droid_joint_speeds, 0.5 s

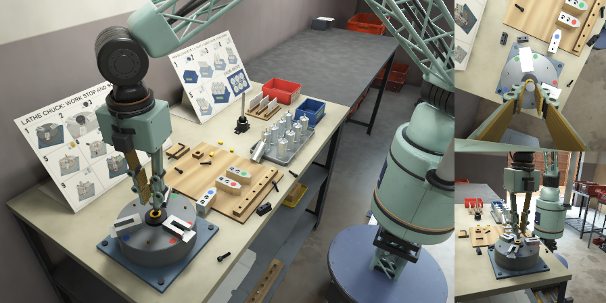R joints -55 47 73 0 62 131, 559 761 164, -1 -3 -100, -97 -25 2, 25. Torso joints 77. Base. Camera 94 1133 701, 45 -67 -58, -83 -56 1

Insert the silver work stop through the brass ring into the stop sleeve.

[0.00, 0.01, -0.01, 0.00, -0.01, -0.01, 0.93, 0.000, 0.000, 0.000, 0.000]
